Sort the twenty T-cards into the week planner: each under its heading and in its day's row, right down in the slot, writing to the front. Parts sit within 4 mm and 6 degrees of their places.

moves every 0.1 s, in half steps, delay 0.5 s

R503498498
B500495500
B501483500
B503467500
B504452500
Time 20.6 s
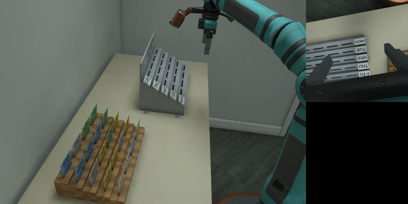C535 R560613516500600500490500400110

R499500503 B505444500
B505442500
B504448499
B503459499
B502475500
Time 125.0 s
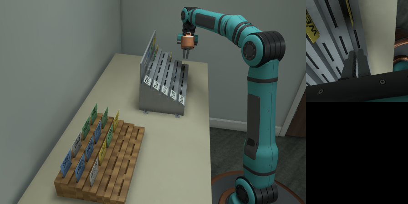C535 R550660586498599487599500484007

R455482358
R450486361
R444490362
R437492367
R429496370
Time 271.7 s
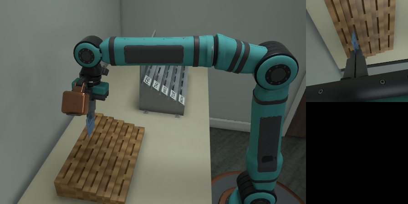C535 R451642430493599488599505484000

R576478627
R576482627501500497500
R574482628
R573484629
R569484632
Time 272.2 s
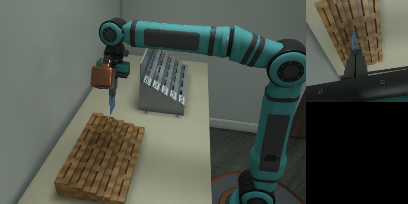C535 R467635455494599487599504484000

R568486633
R564486635
R563488636
R559488638
R556490638502500496500
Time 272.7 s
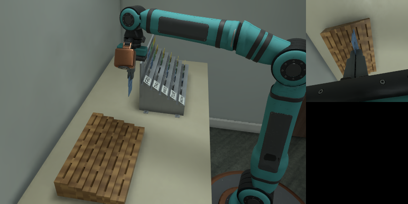C535 R482632481494599487599503484000

R551492641
R549494640
R547498641
R545502642
R544510641
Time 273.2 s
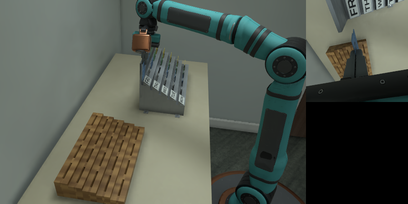C535 R494630506494599487599503484000

R543518639
R543528632
R541540621
R536554599
R526566573
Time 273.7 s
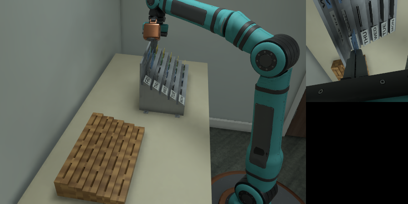C535 R505629538496599487599502484000

R518574538
R509574513
R505552497
hold
R502506496
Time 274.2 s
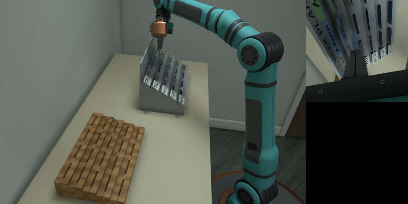C535 R513637563496599487599502484000

hold
hold
R502506499
R500516500
R500522500
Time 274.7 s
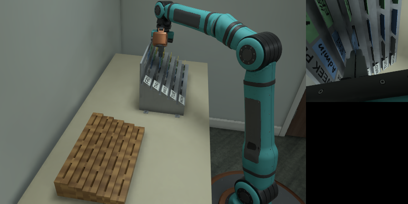C535 R514649566496599488599502484000

R500526500
R502534499
R502546499
R502554499
R501556497
R501544497
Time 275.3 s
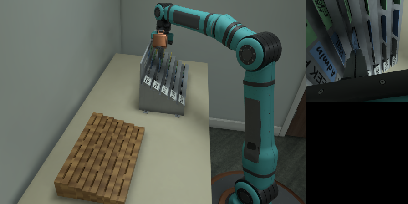C535 R514652566496599488599502484000

R501532497
hold
R502506499
hold
hold
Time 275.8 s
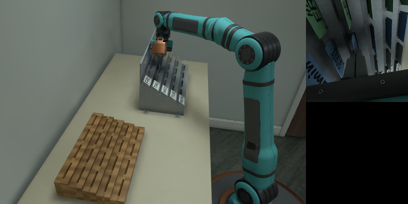C535 R514662566496599488599502484000

hold
R501498497500500500510
R501498497500500500508
hold
hold
R503496498
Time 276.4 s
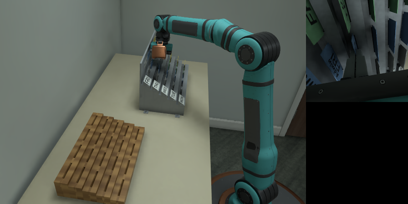C535 R514665566496599488599502484000

hold
hold
hold
hold
R502470499
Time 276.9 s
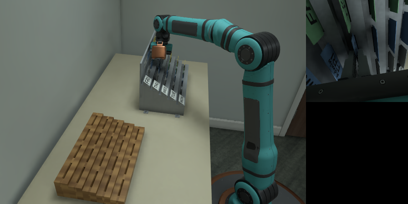C535 R514665566496599488599502484007

R502442499500502500500
R509420499497506502500
R519414500495514503500
R539416505491524508500
R559418509490534511500
R578424513487540513500
R588434514487542513540
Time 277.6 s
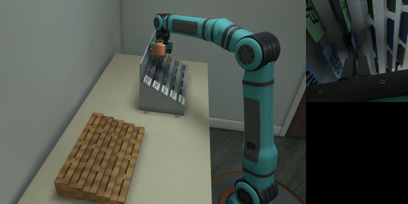C535 R514662566496599487599502484007

R594444515485542514540
R599452516485542514540
R602458517485542514540
R603464519487540513540
R605466518487540513529
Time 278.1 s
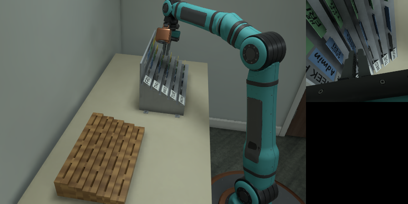C535 R522645568488598483594505467007

R605468518487542513500
R606472517486542512500
R607474518486542512500
R607476518486542512500
R607478518487542513500
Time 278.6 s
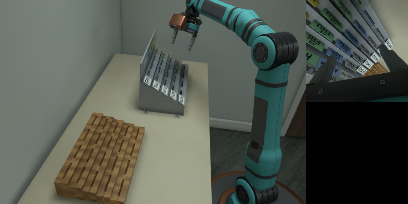C535 R542636572473594479579509440101

R602480517487542513500
R593484514487540513500
R575486513487536513500
R558490508489532509500
R535492506
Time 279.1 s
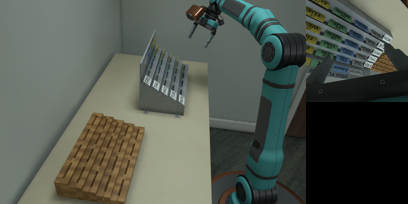C535 R561631575459589480560509420110

R517496501497510502500
hold
R503498498
hold
hold
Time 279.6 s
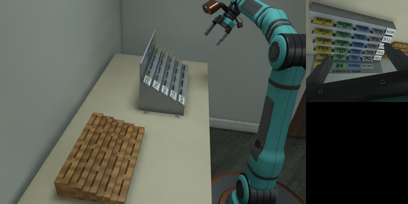C535 R581627579445582485532504405110

hold
hold
hold
hold
hold
